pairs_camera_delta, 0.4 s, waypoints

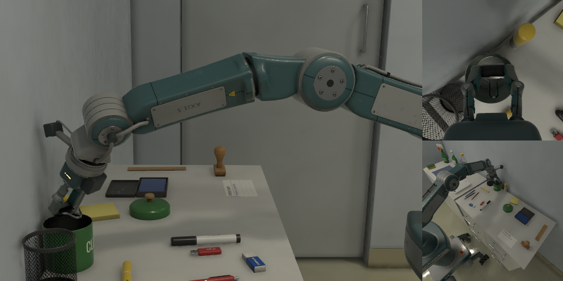R -260 112 1046, -47 72 51, 54 -22 81, 31. Base. Camera 482, 1 -97 -25

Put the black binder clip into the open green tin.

position x=-2 y=+40 z=+5 grip=-8
